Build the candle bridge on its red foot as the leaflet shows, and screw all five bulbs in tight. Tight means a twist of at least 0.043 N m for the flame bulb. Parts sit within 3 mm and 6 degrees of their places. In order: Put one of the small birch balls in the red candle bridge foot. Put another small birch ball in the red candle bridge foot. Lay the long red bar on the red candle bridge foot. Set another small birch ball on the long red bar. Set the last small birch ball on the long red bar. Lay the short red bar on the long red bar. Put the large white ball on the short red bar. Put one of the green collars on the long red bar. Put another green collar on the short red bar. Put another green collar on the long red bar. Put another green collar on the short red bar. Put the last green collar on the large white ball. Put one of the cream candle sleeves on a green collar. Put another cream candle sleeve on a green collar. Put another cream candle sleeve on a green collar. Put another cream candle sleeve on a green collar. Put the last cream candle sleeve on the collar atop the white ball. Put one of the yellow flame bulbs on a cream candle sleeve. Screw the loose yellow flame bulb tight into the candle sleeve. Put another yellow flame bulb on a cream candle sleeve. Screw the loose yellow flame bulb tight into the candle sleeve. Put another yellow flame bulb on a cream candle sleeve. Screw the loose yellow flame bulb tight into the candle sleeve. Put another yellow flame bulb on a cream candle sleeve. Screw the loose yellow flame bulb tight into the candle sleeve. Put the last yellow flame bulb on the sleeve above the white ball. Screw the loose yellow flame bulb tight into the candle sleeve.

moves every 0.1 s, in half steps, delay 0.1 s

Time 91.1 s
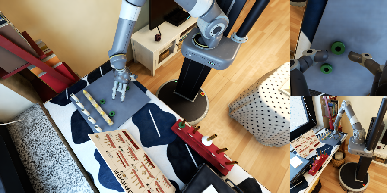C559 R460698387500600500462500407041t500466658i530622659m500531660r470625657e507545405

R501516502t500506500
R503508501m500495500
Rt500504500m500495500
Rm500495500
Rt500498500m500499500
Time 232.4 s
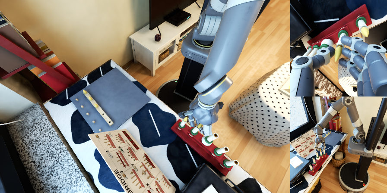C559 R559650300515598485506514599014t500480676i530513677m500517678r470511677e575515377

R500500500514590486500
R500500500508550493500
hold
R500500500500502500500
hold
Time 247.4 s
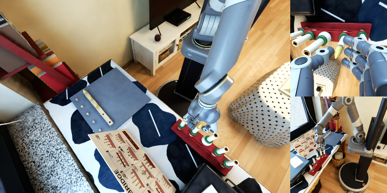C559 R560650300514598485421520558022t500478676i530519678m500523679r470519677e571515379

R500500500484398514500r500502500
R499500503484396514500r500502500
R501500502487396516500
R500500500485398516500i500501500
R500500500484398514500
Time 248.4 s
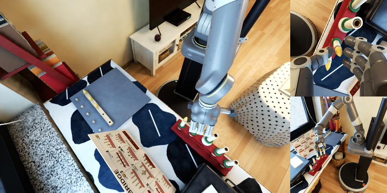C559 R560649300515598486483488402022t500477676i530522678m500522678r470522678e558516383

R497500499484394514500
R500500500485392516500
R500500500483392517500
R500500500485392516500
R500500500485392516500
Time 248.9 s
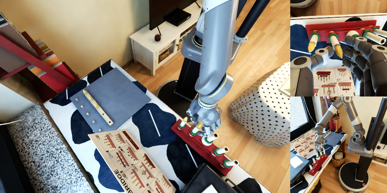C559 R559649300514598485583480448022t500477676i530522678m500522678r470522678e550518386

R499500498484392514500
R498500501485392516500
R498500501483392517500
R502500499485392516500t500505500i500495500m500495500r500496500
R502500499485392516500
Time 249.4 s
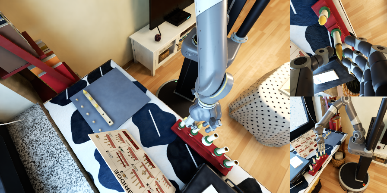C559 R559649300514598486592492540020t500477676i530521678m500521678r470521678e540522388

R500500500486404514500t500505500i500495500r500496500
R500500500490440508500t500505500i500495500m500501500r500496500
R500500500497478503500t500501500i500495500m500501500r500496500
R500500500500500500500r500496500
R500500500503522497500t500503499i500500499m500497500r500501500
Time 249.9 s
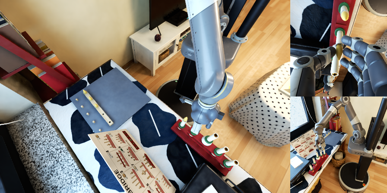C559 R559649300515598485563502577015t500482676i530513678m500520678r470515678e534525389

R501500502509564490500t500506498i500500499m500496499r500500499
R501500502516600486500t500507497i500500499
R500500500517612483500t500506498i500499500m500495499r500499500
R500500500517612483500r500499500
R503500501517612483500m500495498
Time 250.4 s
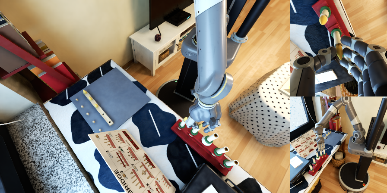C559 R559650300515598486599485501012t500484675i530512677m500520679r470514677e544520387

R503500501515612484500m500494498
R502500499515612484500
R502500499517610483500
R502500499517608483500
R502500499515608484500
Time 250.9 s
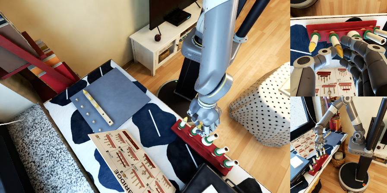C559 R559649300515598486544481412012t500484676i530512677m500519679r470514677e554517385

R502500499515608484500
R504500499514598486500
R503500497509560490500
R501500497503520497500
hold
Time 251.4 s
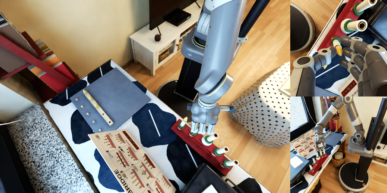C559 R559649300515598486476489404012t500483676i530512677m500519679r470514677e559516383

hold
Rt500507498i500499500m500494498r500499500
R500502500t500513495i500496499m500491497r500496499
R503502501500500500500t500518492i500493497m500488495r500493497
R503500501500504500500
R502500499503518497500i500495498m500485495r500495498
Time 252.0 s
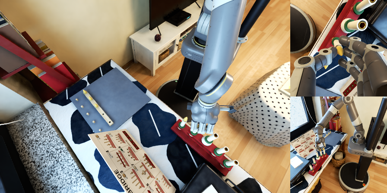C559 R560650301514598485472490405010t500487675i530506675m500520679r470508675e560516384

R501500497504534494500
R501500497508552493500
R503500497509564490500
R502500495511570490500
R500500496511574490500
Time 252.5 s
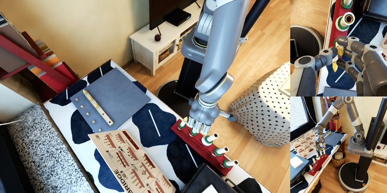C559 R560649301515598485425502434010t500487675i530504674m500520679r470506674e563515383

R499502496511576490500
R499502496511570490500t500514494m500483494
R499502496506544493500
hold
R499502498
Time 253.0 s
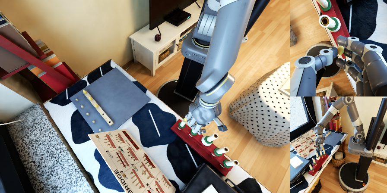C559 R560649300514598485405509471010t500487674i530504674m500521679r470506674e566515382

hold
Rt500510496m500486495
R497502497502502499500t500503499m500495499
Rt500499500i500501500m500501500r500501500
Rt500498500i500502500m500502500r500502500
R499504498500500500500t500497499i500504500m500503499r500504500
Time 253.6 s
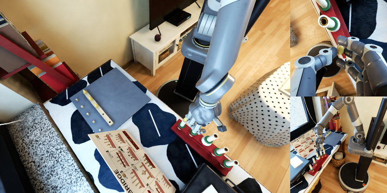C559 R560649300514598486404510472014t500485675i530504674m500522679r470506674e566515381

Rt500497499i500505500m500505499r500505500
R497502499t500490500i500515502m500507499r500513502
Rt500488501i500515503m500503500r500513503
Ri500513503m500499500r500511503
Rt500496501i500507502r500507502
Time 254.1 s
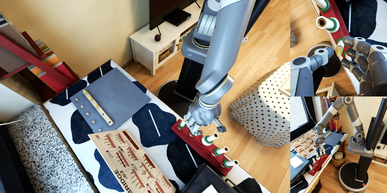C559 R560650300514598485404510472031t500473675i530521677m500527678r470521677e566515381

R494472502500492500500i500504501
R484422504503476501500m500499500
R456414514503466503500
R419450528503464503500
R392494536503464503500
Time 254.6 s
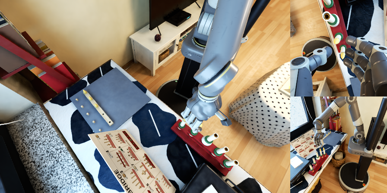C559 R550635303515598490413508452030t500472676i530524678m500525678r470524678e566512388

R383522537503462503500
R386532538503462503500
R387534540501464504500
R387534540502464506500e439524491
R387534540502464506500
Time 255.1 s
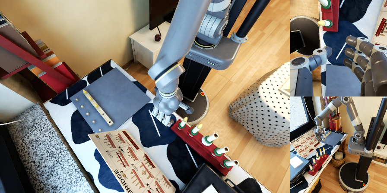C559 R515644315514599498438507422030t500472676i530524678m500525678r470524678e551518385

R388534537500464504500
R388534537500464506500
R386532538500464506500
R386534538500464506500
R387534540500466506500
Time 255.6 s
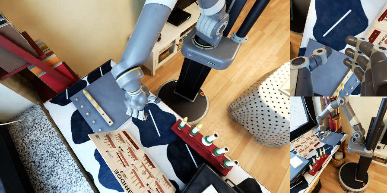C559 R487653325511599502465505407030t500472676i530524678m500525678r470524678e534527383

R389534539498464505500
R389534539498464505500
R389534539498464507500
R388532537498464507500
R388532537498464505500
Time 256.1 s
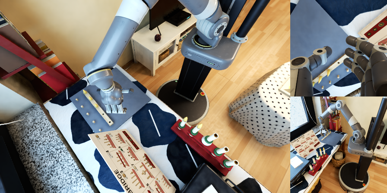C559 R455662335506600503499503400030t500472676i530524678m500525678r470524678e517541385

R386534538498464505500
R389536539496464506500
R389534539496464506500
R388536537496464506500
R401542532497468503500
